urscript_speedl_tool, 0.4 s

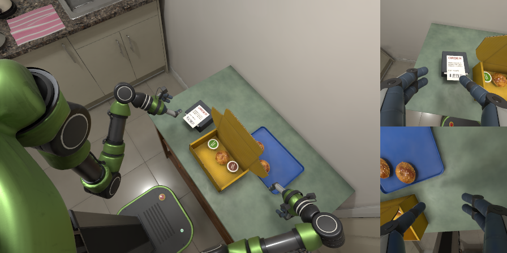R 352 849 77, -11 98 16, 36 19 -92, 69, tips 0 -43 145, 12 43 147, -12 43 146. L -66 764 465, 55 71 44, 63 0 -78, 59, tips 0 39 145, 12 -37 147, -12 -38 147. Base. Camera 1830, 1 90 43, 100 -1 0

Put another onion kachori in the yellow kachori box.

speedl(in_tool([0.095, -0.210, 0.087, -0.31, 0.04, -0.41]), a=5) # right
rq_move(115) # right
set_thumb([0.000, 0.000, 0.000]) # right
set_index([0.000, 0.000, 0.000]) # right
set_middle([0.000, 0.000, 0.000]) # right
speedl(in_tool([-0.001, -0.002, 0.000, 0.00, 0.00, 0.00]), a=5) # left
rq_move(135) # left
set_thumb([0.000, 0.000, 0.000]) # left
set_index([0.000, 0.000, 0.000]) # left
set_middle([0.000, 0.000, 0.000]) # left
set_base([0.000, 0.000, 0.000])
